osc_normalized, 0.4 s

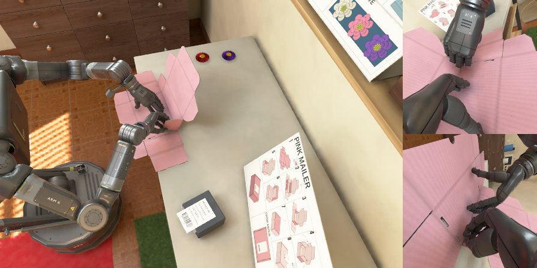R 609 -97 833, 69 -10 -71, 10 99 -4, 0, tips 13 42 122, 23 53 124, 5 55 123, -12 55 122, -28 55 109. L 561 27 814, 3 -3 -100, -64 77 -4, 96, tips 15 16 121, 21 -104 125, 4 -108 125, -12 -107 122, -28 -105 102. Base. Camera 514 -781 1878, 19 49 -85, 94 -35 1

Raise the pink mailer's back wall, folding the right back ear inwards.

[-0.004, 0.043, -0.062, 0.023, 0.362, -0.229, 1.00, 0.010, 0.005, 0.001, 0.001, 0.032, 0.023, -0.001, 0.000, 0.007, 0.000, 0.000, 0.000, 0.000, 0.000, 0.000, -0.002, 0.000, 0.002, 0.000, 0.000, 0.000, -1.00, 0.000, 0.000, 0.000, 0.000, 0.000, 0.000, 0.000, 0.006, 0.001, 0.000, 0.000, 0.000, 0.000, 0.000, 0.000, 0.000, 0.000, 0.000]
